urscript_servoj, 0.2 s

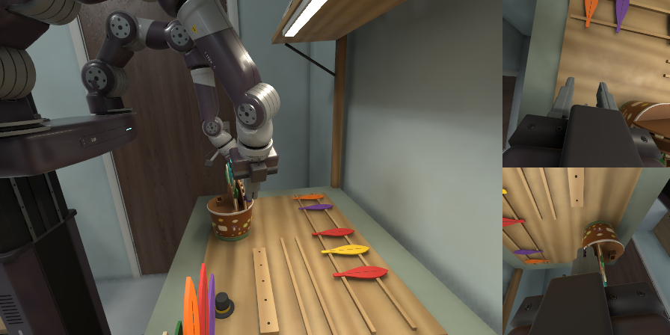R joints 1 48 22 81 39 41 45, 483 -100 190, -8 42 -90, -98 -21 0, 2. L joints -1 37 51 88 1 -25 0, 489 187 124, 50 0 -86, 1 -100 0, 40. Torso joints 881. Base. Camera 474 -621 413, 2 96 -30, 100 -5 -6
servoj([0.0103, 0.8350, 0.3826, 1.4199, 0.6855, 0.7238, 0.7798]) # right
rq_move(248) # right
servoj([-0.0103, 0.6402, 0.8849, 1.5273, 0.0228, -0.4417, -0.0078]) # left
rq_move(147) # left
set_torso([0.881])
set_base([0.000, 0.000, 0.0000])

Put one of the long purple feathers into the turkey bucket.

servoj([0.0110, 0.8329, 0.3839, 1.4225, 0.6856, 0.7234, 0.7787]) # right
rq_move(208) # right
